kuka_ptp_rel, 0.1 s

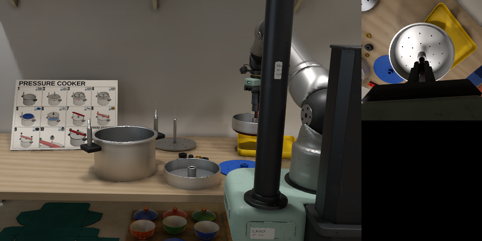R joints -12 58 -22 53 19 72 -46, 728 33 184, 0 0 -100, 64 -77 0, 12. Torso joints 580. Base. Camera -830 323 498, 97 1 -23, 1 -100 2

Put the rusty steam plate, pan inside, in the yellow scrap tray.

PTP_REL {A1 2.14, A2 2.71, A3 0.36, A4 -3.76, A5 0.09, A6 0.85, A7 -0.80}
GRIP(0.0)
